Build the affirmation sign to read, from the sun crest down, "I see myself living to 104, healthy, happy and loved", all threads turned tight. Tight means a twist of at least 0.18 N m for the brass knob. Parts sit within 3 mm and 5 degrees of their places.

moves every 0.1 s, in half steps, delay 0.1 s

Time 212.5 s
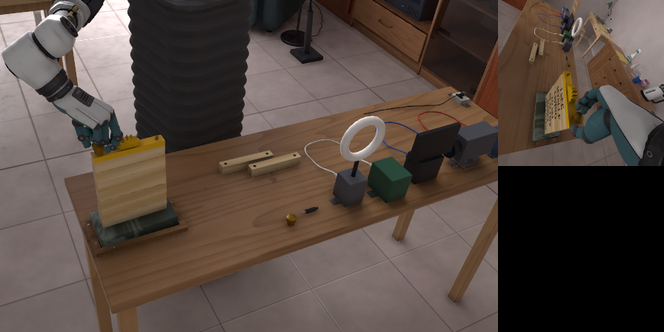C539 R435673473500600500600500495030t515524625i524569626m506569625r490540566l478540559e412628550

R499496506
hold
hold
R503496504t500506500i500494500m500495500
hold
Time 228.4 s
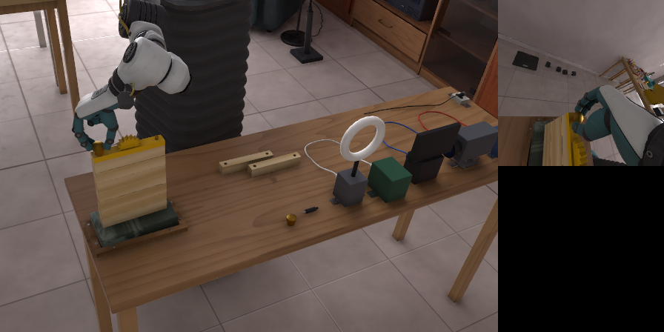C539 R436673473500600500400500507019t515530625i524564625m507563625r490542556l478541551e449637551

hold
R495496506500500500500
hold
Rt501509498i499497499m500498499
R497496505500498500500t500502500i500499500m500499500
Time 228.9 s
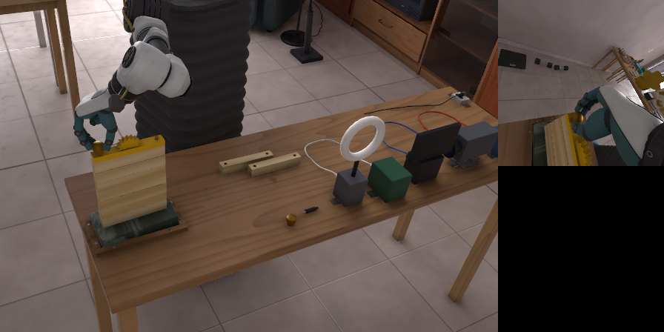C539 R436673473500600500401500517019t515530625i524564625m507563625r490542556l478541551e451633549

R497496505500496500500t500498500i500502500m500502500
R497496505500492500500t500497500i500504500m500504500
R497498505500480500500t500496500i500505500m500505500
R498498504500454500500i500502500m500503500
R498498504500432500500t500499499
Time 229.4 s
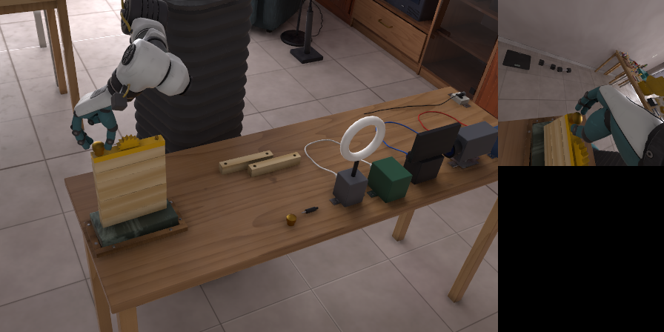C539 R435673473500600500400500502029t515525625i524569625m507568625r490542556l478541551e447639551

R499496502498414499500t500499499r500499502l500499501
R498496504498400499500r500497503l501497503
R500496504500390500500t499500500i500501500m500501500r500498506l501498505
R501496503500384500500t500501500r500499504l500499503
R502496501500382500500r500500503l500500502
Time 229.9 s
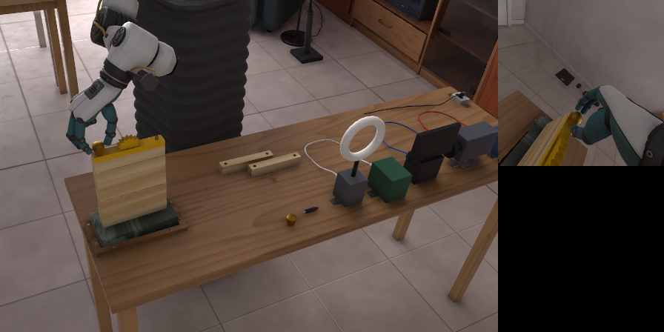C539 R435673473500600500426500433029t515524624i524568625m507568625r490540561l479539555e429651561

R502496501500382500500r500500502l500500502
R503494504501384498500r500500502
R504494505502388496500r500500502l501500502
R504494502500396496500r500500502l501500502
R503492499499412497500r500500502
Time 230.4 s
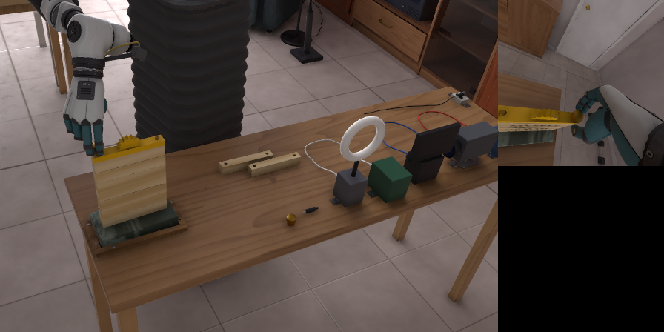C539 R435674473499600501517501401029t515525624i524569625m507569625r490540564l479539558e391636567

R501492498499426497500r500500502
R501494498501430498500l500500501
R498496499501430498500
R500496500500428500500
R502496501498428499500
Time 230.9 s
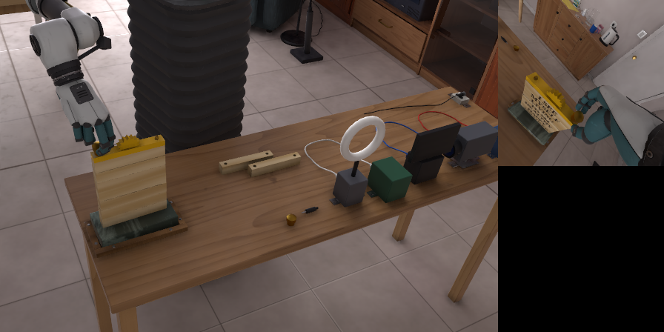C539 R435673473500600501573501432029t515525624i524569625m507569625r490540566l479539559e387624564

R504496502498428499500
R501496503500428500500
R503498504500430500500
R504496505500448500500
R505496507500474500500
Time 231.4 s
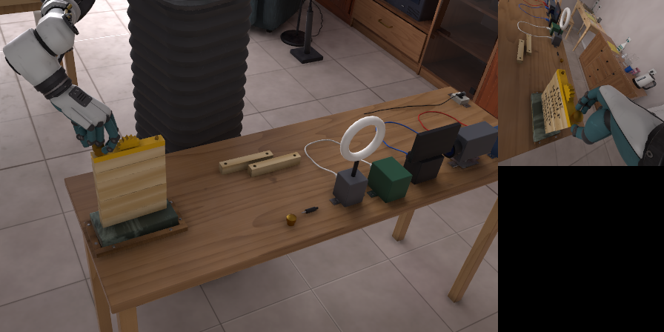C539 R435673472501600500599499485029t515525624i524569625m507569625r490540566l479539560e405629554

hold
hold
R497496505
R500496504499502502500t500505500i500495500m500496500
hold
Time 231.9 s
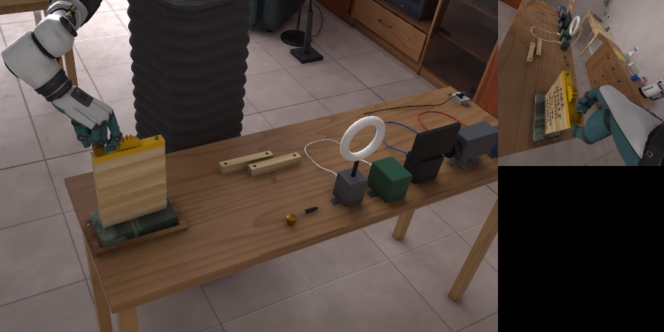C539 R435673473501600500600499492029t515525624i524569625m507569625r490540566l479539560e411629551

Ri500495500m500496500
R502496505500502500500t500499500i500495500m500495500
R502496505500504500500i500495500m499500500
R500496504500508500500t500504499i499499500m500499500
R498496504500518500500t501511498i499498499m500498499r500501498l500501498
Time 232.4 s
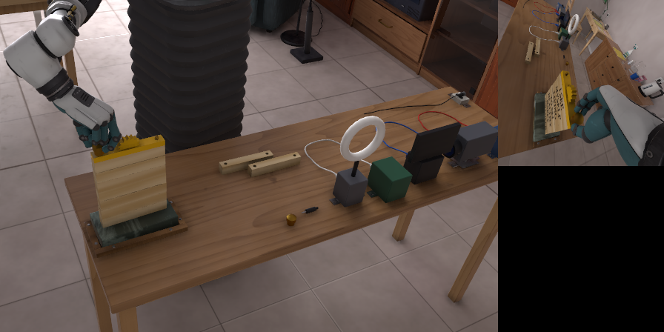C539 R436673473500600500599500489022t515527624i524562626m506565625r490540566l479539560e409629552

R496496503500540500500t501514496i499497498m500495498r500500497l501500497
R498496504499560502500t501510497m500496498l501500497
R500496504497570501500t501510497i499494498m500494498r500500497l501501497
R500496504498572499500t501510498i499492498r500500497l501500497
R500496504498574499500t501512497m499492497r500500497l500500498
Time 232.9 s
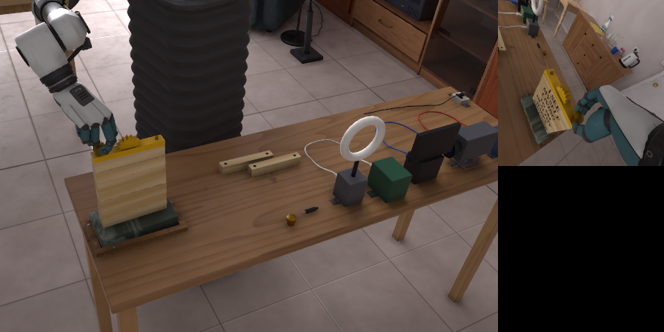C539 R435673473499600500583500444019t515530624i524564625m507565625r490540562l479540555e391627561

R501496503500574500500t502513497i498492498r500500497l500500498
R503496504500572500500l500500498
R501496503498572499500i498492498r500501497l500501498
R501496503498574499500
R501496503500586500500
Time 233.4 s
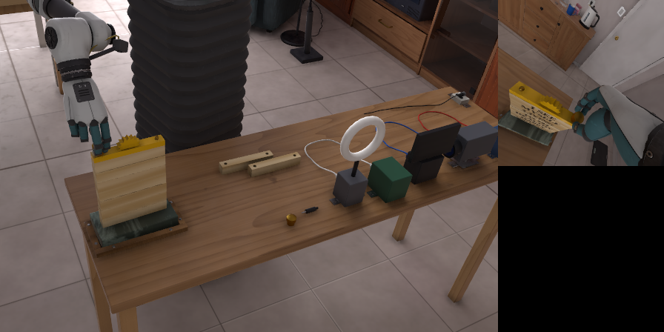C539 R435673473500600500541500409019t515531624i524564625m506565625r490541558l479540552e385624565

R499496502500604500500r499501499l500501499
R499496502499614502500
R499496502499616502500
R498496504499618502500t500513496i499491497m500494498r500501499l500501499
R498496504501616503500
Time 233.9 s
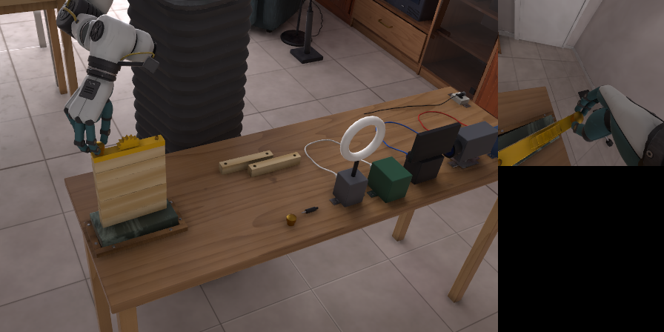C539 R436673473501600500453501412019t516530624i524564626m506564625r490542557l478541551e408648565

R499496506501614503500
R499496506501612503500
R499496506501600503500
R499496506501584503500
R497496505499574502500
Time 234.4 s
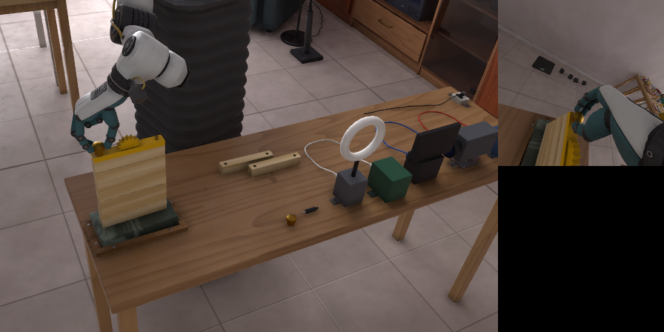C539 R436673473501600500401501485018t516530624i525564625m506564625r490542556l478542551e442645555

R496496507499554502500
R496496507500528500500
hold
hold
Rr500501500
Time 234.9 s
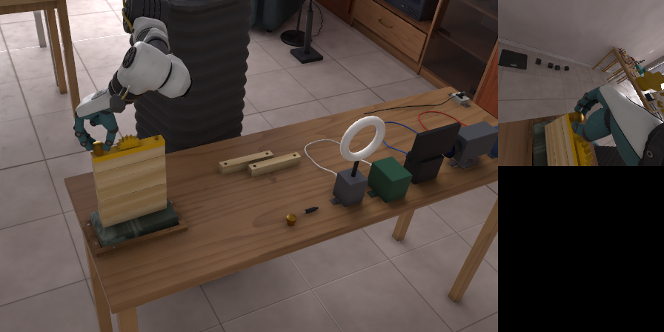C539 R436673473500600500401500516018t516530624i525564625m506564625r490542556l478542551e451634549

R497496505500498500500t500506498i499496499m500497499
R497496505500496500500t500499500i500501500m500501500r500499500
R497496505500492500500t500498500i500502500m500503500r500499500
R497496505500486500500t500496500i500504500m500504500
R495496504500462500500
R496498503500438500500
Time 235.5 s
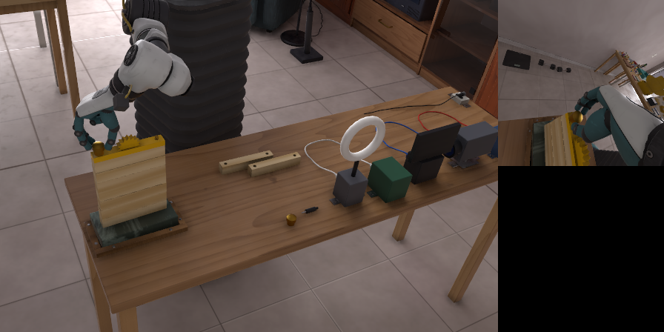C539 R436673473500600500400500504026t516527624i525568626m506568625r490542556l478542551e448638551

R496498503498420499500r500499502l500499501
R496498503498406499500t499499500i499500500r500499506l501498505
R498496504500394500500r500499506l500498504
R498496504500388500500l501498506
R499494502500384500500r500500502
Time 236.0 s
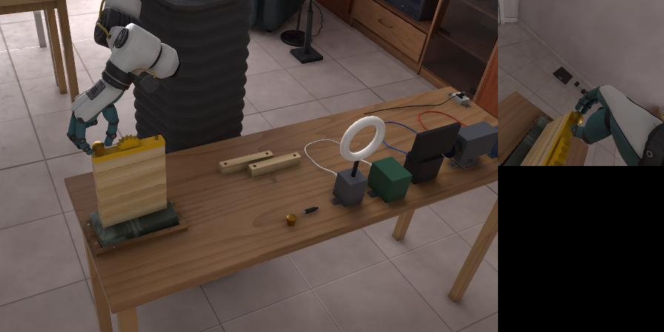C539 R435674473500600500429500430028t515525624i524569626m506568625r490541562l478539555e424652562

R501496503500384500500r500500502l501500504
R503494504501384498500r500500502l500500502
R503496504501386498500r500500502
R504494502501392498500r500500502l500500501
R502494501499406497500
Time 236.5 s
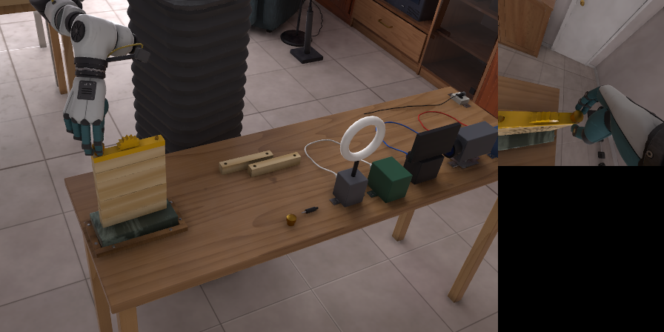C539 R435674474498600500520501402028t515525624i524569626m506569625r490541565l479539559e389632567

R501492498500422496500
R499494497501428498500
R499494497501430498500m501500500
R498496499500430500500
R499496502500428500500
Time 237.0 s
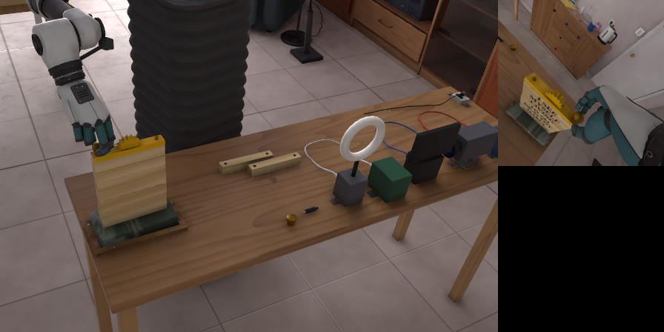C539 R435673473499600500575501434029t515525624i524569626m507569625r490541566l479539560e388625563

R501496503500428500500
R503496504498428499500
R503498504500430500500
R504496505500448500500
R506496505500474500500
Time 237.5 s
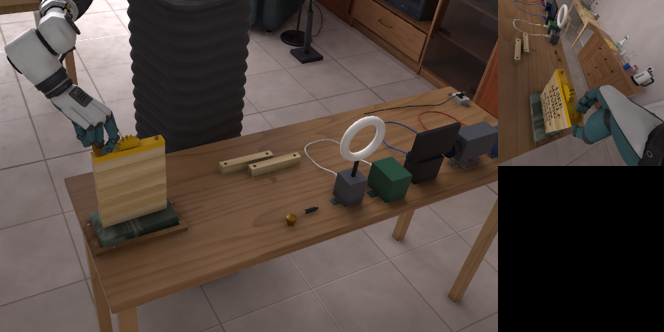C539 R435673473500600500598500482029t515525624i524569626m507569625r490541566l479539560e404630555

R499496506
hold
hold
hold
hold
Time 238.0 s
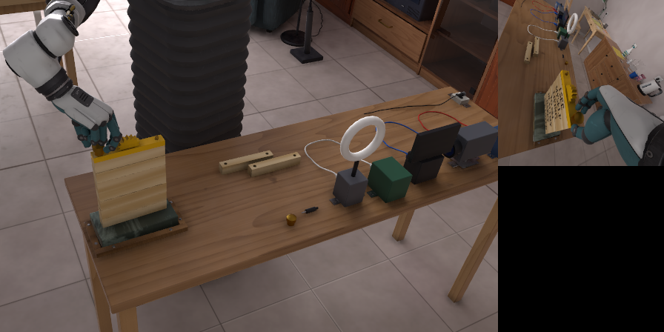C539 R435673473500600500599500488029t515525624i524569626m507569625r490541566l479539560e409629552

hold
R501498503
hold
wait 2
Rt500504500i500494500m499495500
R503496504
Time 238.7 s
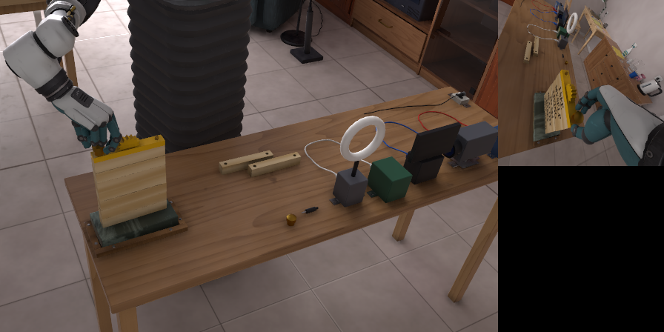C539 R435674473500600500599500488028t515525624i524569626m507569625r490541566l479539560e409629552

R503496504500502500500t500504500i500494500m500495500
R503496504500504500500t500501500i500499500m500495500
R500496504500506500500t500499500m500495500
R500496504500512500500t500504499i499496499m500499499
R498496504499536502500t501510498i499494498m500497498r500500498l500500498
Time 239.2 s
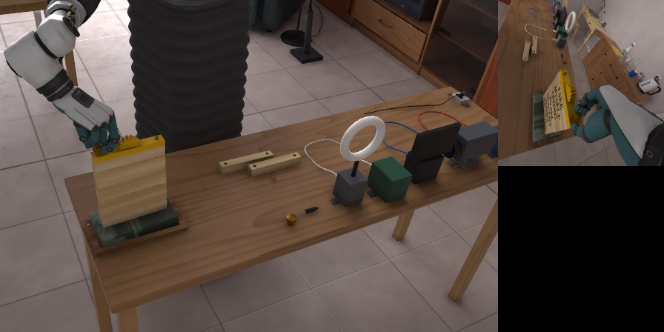C539 R436674472500600500599500486022t515527624i524564626m506563626r490541566l479539560e409629552

R496496503499558502500t501512497i499493498m500496497r500500497l501500497
R497496505498570499500
R500496504498574499500t501511497i499492498m500495498r500500497l501501497
R502496505500574500500t502512497m500494498r500500497
R503494504500574500500t502512497i498491498m499493498l500500498
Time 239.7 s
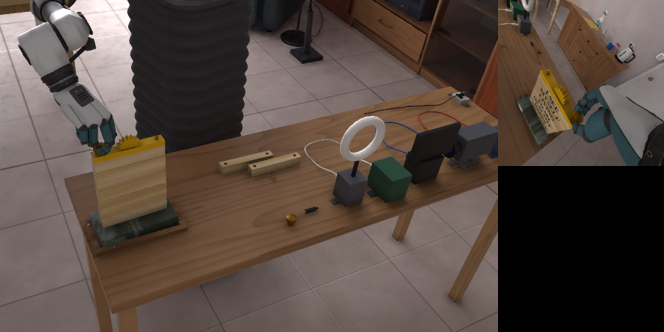C539 R435674473499600500579501438019t514530624i525563626m507564625r490541562l479540556e389626563

R503494504498574499500i498491497m499493497r500500497l500500498
R503496504498574499500l500500498
R503496504498574499500
R501496503500586500500t503513497r500501498l500501498
R501496503500602500500
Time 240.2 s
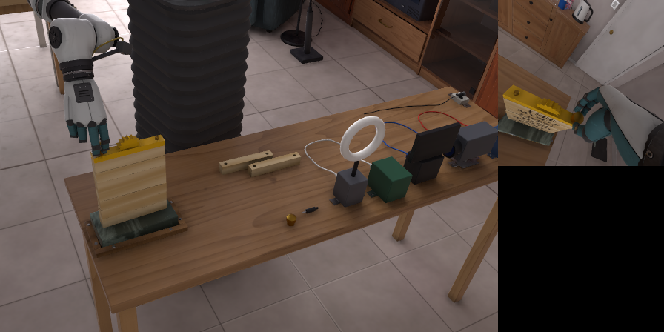C539 R435674473500600500526500403019t514529624i524563625m506563625r491540559l479540553e389633566

R501496503499612502500
R501496503499614502500t503513496m500494498r499501499l500501499
R503496504500614500500
R503496504502614501500
R503496504502614501500m500495498r500501499
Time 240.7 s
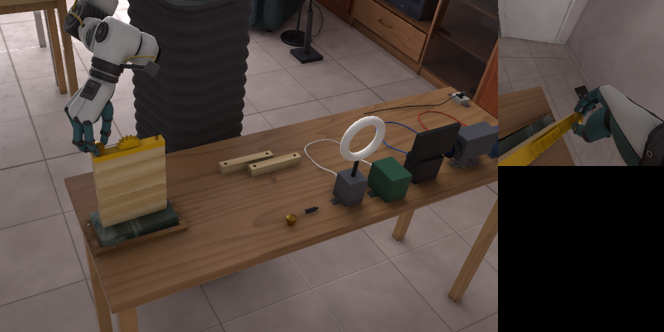C539 R435674473501600500444500417019t515529624i524563625m506562625r490542557l478542551e416651564

R503496504501612503500
R503496504501602503500
R503494504502588501500
R502494505502572501500
R502494505500544500500t506514496i498493498
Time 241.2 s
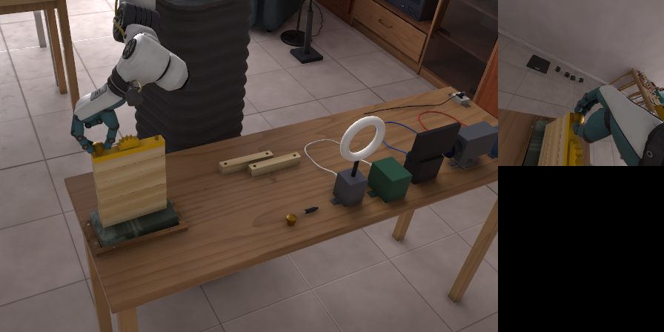C539 R435674472500600500400500492018t513529624i524562625m506563625r490543556l478542551e445642553

hold
hold
R502494505500500500500
hold
Rt504509498i499494499m500496499
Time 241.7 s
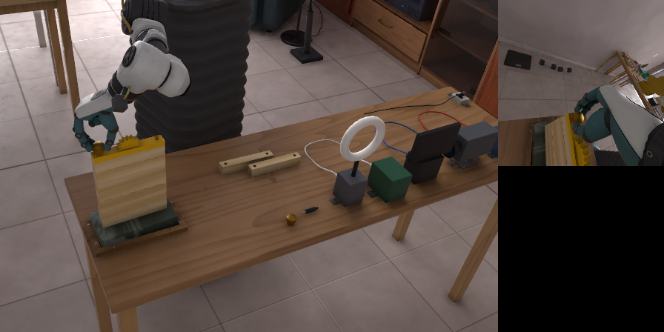C539 R436674473500600500401500511019t514529624i524563625m506563625r490543556l478542551e450636550

Rt501503500i500498500m500499500
R500496504500498500500t500499500i500501500m500501500
R500496504500494500500t500496500i500503500m500503500
R500496504500484500500i499504499m500504499
R500496504500460500500t500497500
R498496504500436500500t500499500
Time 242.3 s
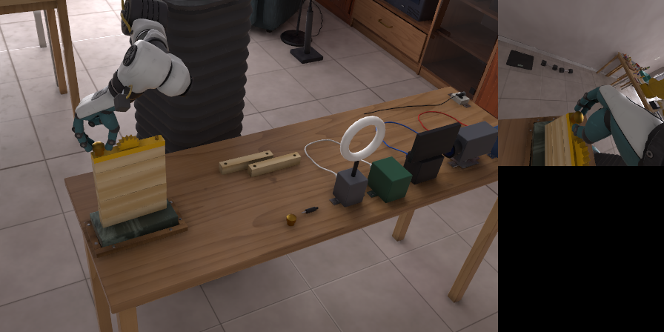C539 R436674473500600500400500503026t514526624i524567625m506567625r490543556l478542551e447640552

R498496504500416500500i500502500r500498502l500499502
R498496504498400499500t501500500r500498506l500499503
R498496504498388499500r500500505l501497504
R501496503500382500500r500500503l501499505
R501494503500380500500r500500502l500500503
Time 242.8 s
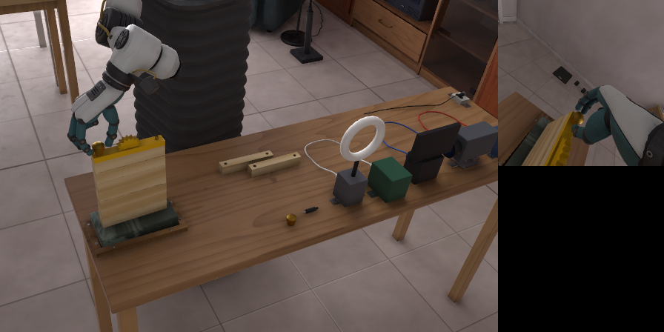C539 R435674473500600500429500430028t514525624i524569625m506568625r490541561l479539555e421652563

R503496504500380500500r500500502l500500503
R503494504501384498500r500500502
R503494504501390498500r500500502
R504494502500398496500r500500502l500500501
R502494501500412496500
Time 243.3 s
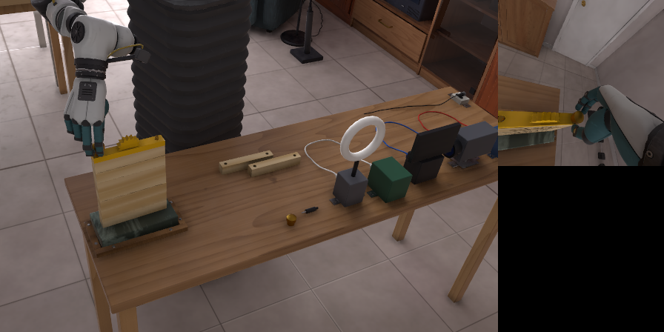C539 R435674473498600500512501401029t514525624i524569625m506568625r490541564l478539558e391636567

R501494498499422497500m500500501r500499501
R498494499500428500500r500499501
R498494499500428500500
R497496501501426498500
R499496502501426498500
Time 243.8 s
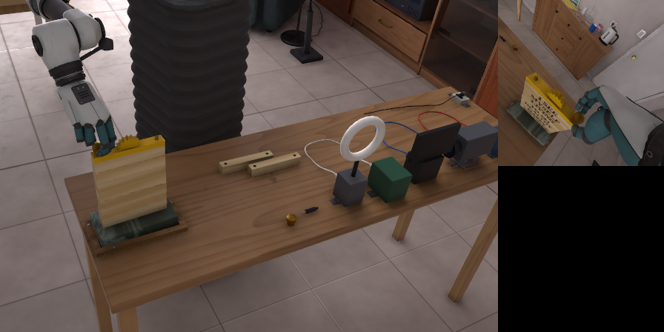C539 R435674473499600500577501436029t514525624i524569625m506569626r490540566l478539559e391627562

R503496504500428500500
R504496505498434499500
R503498504498442499500
R499496502499446502500
R502496505499452502500
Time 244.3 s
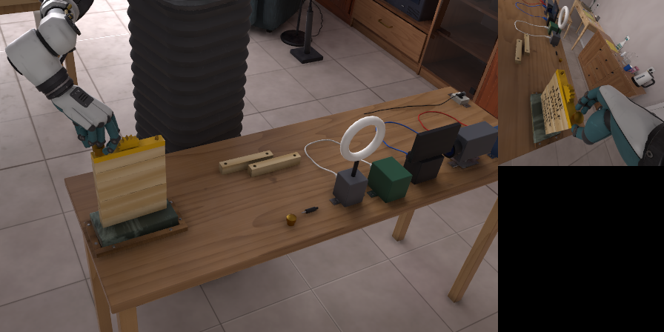C539 R435674473501600500598499483029t514525624i524569625m506569626r490540566l478539559e406630553

R503494508500470500500
R501496507
hold
R499496506499500502500
hold
